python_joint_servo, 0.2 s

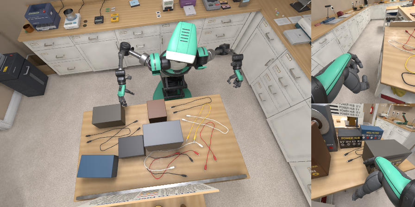R joints 94 132 -57 127 109 -54 45, 406 -453 107, 28 38 -88, 82 -57 2, 96, tips 15 -12 123, 21 106 124, 6 103 126, -13 107 122, -28 104 102. L joints 136 122 -81 138 90 -79 60, 399 397 97, 27 -40 -88, -82 -57 0, 14, tips 18 -26 107, 17 -67 108, 7 -43 74, -10 -41 66, -22 -39 59. Torso joints 100. Base. Camera 949 -251 1110, -43 1 -90, 12 99 -5
right.servo_j([1.635, 2.307, -0.989, 2.220, 1.905, -0.944, 0.784])
right.gripper.move(0.096)
right.move_thumb(0.015, -0.012, 0.123)
right.move_index(0.021, 0.106, 0.124)
right.move_middle(0.006, 0.103, 0.126)
right.move_ring(-0.013, 0.107, 0.122)
right.move_little(-0.028, 0.104, 0.102)
left.servo_j([2.379, 2.135, -1.406, 2.403, 1.579, -1.380, 1.051])
left.gripper.move(0.014)
left.move_thumb(0.018, -0.026, 0.107)
left.move_index(0.017, -0.067, 0.108)
left.move_middle(0.007, -0.043, 0.074)
left.move_ring(-0.010, -0.041, 0.066)
left.move_little(-0.022, -0.039, 0.059)
torso.move(0.100)
base.move(0.000, 0.000, 0.000)

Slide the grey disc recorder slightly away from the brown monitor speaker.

right.servo_j([1.633, 2.302, -0.995, 2.207, 1.906, -0.944, 0.780])
right.move_middle(0.003, 0.108, 0.125)
left.servo_j([2.379, 2.129, -1.404, 2.405, 1.577, -1.382, 1.058])
left.move_ring(-0.010, -0.041, 0.065)
base.move(0.000, -0.005, 0.000)
